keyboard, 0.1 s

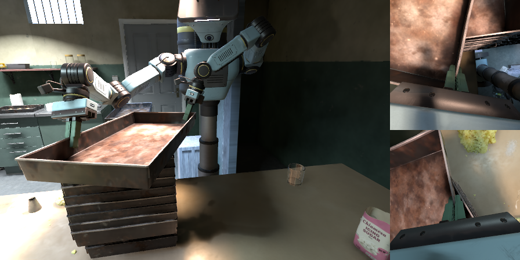R -345 213 537, 3 86 -51, -98 12 16, 3. L -42 232 876, -35 93 -11, 16 17 97, 3. Camera 1475, 0 31 95, 100 1 0

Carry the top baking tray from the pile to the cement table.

R> r2 x3 L> r3 x3
